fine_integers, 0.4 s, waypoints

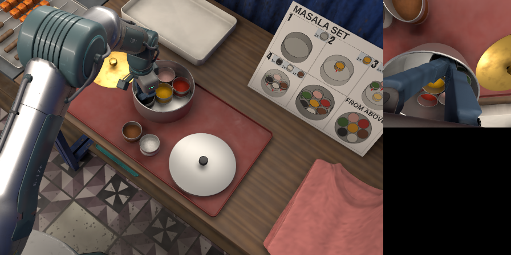R 658 24 42, -1 0 -100, 61 79 -1, 0. Base. Camera 109 -280 1050, 45 11 -89, 38 -92 7
65846,2387,4239,-10143,-29694,76,0,0,0,0

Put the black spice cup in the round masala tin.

65757,2253,5263,-10146,-29694,72,0,10,-8,0
